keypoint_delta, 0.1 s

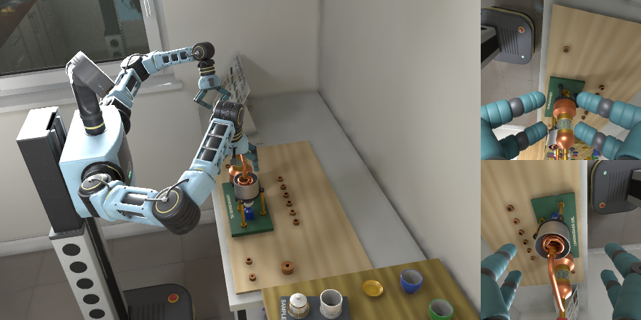R -74 820 1152, 1 96 27, -100 2 0, 100, tips 19 -58 131, 19 58 131, -19 58 131, -19 -58 131. L -164 850 1568, 11 94 -33, 95 0 32, 28, tips 19 22 109, 19 -22 109, -19 -22 109, -19 22 109. Base. Camera 1110, -4 57 82, 100 8 0

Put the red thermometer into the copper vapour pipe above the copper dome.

R501513421494499505502497507t500500500i500499500m500500500r500500500 L500500500500500500500500500t500500500i500499500m500499500r500501500
